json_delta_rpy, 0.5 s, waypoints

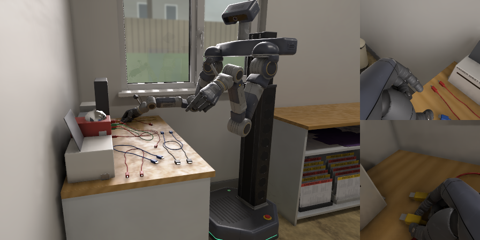R 594 -512 773, 72 11 -68, 15 -99 0, 2, tips 16 34 124, 16 59 125, 6 44 73, -10 40 64, -21 39 57. L 526 266 996, 56 -46 -68, -64 -77 -1, 19, tips 15 -23 124, 15 -71 125, 6 -43 74, -10 -40 66, -22 -39 59. Base. Camera 1008 1091 1175, -46 -86 -23, -88 47 0

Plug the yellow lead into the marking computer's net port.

{"right": {"position": {"x": -0.8, "y": 1.0, "z": 9.9}, "rotation": {"roll": 0.0, "pitch": 0.1, "yaw": -0.3}, "grip": 0.00, "thumb": {"thumb_x": 0.9, "thumb_y": 14.4, "thumb_z": -4.7}, "index": {"index_x": 2.9, "index_y": -14.2, "index_z": -4.6}, "middle": {"middle_x": 0.0, "middle_y": 0.1, "middle_z": -5.1}, "ring": {"ring_x": 0.1, "ring_y": 0.0, "ring_z": -4.2}, "little": {"little_x": 0.5, "little_y": 0.5, "little_z": -3.6}}, "left": {"position": {"x": -0.1, "y": -0.1, "z": 0.2}, "thumb": {"thumb_x": 0.0, "thumb_y": -0.1, "thumb_z": 0.0}, "index": {"index_x": -0.1, "index_y": 0.0, "index_z": 0.0}, "middle": {"middle_x": 0.0, "middle_y": -0.1, "middle_z": 0.2}, "ring": {"ring_x": -0.1, "ring_y": 0.0, "ring_z": -0.4}, "little": {"little_x": 0.7, "little_y": -0.7, "little_z": -0.6}}, "base": {"forward": 0.1, "left": 0.0, "turn_left": 0.0}}
